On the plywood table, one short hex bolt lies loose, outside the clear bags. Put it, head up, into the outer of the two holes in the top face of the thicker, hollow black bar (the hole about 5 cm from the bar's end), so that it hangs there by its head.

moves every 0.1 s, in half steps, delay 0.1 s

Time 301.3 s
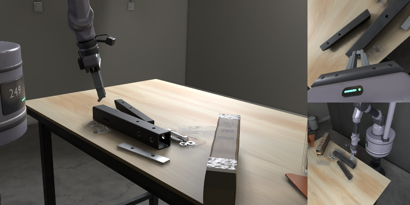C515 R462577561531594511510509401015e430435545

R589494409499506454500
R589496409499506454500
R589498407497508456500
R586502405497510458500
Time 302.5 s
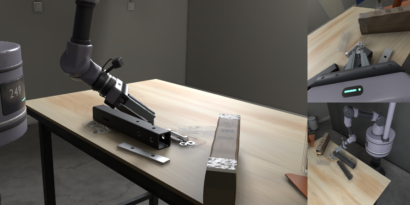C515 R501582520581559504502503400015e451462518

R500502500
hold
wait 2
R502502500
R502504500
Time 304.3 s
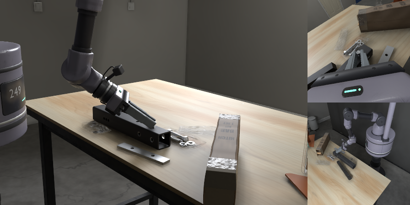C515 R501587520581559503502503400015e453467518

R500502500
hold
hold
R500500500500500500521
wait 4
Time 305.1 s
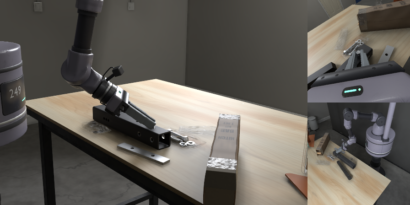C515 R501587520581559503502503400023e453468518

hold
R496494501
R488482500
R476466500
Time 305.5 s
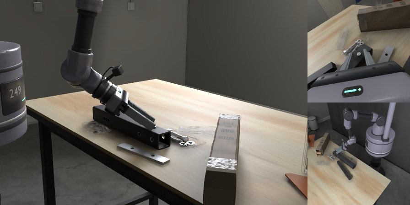C515 R501587520581559503502503400036e453467518

R465446497
R459436498
R459434498
R467442499
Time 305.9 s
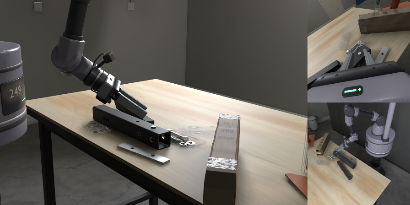C515 R492574520580559503502503400036e448453518

R478460499
R488478500
hold
hold
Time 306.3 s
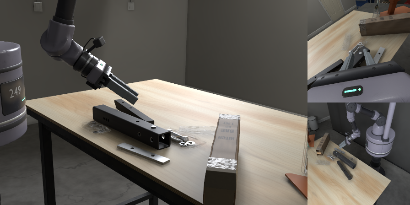C515 R488567519581559503502503400036e445447517

hold
hold
hold
hold
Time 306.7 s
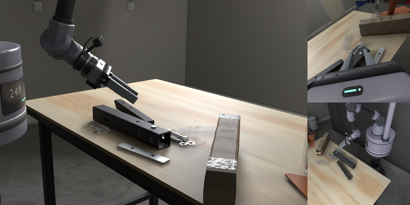C515 R488567519581559503502503400036e445447517

hold
hold
hold
hold
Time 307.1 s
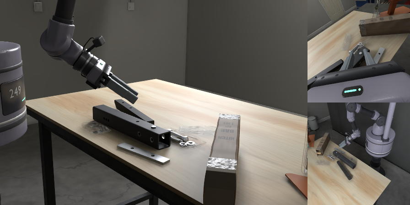C515 R488567519581559503502503400036e445447517

done
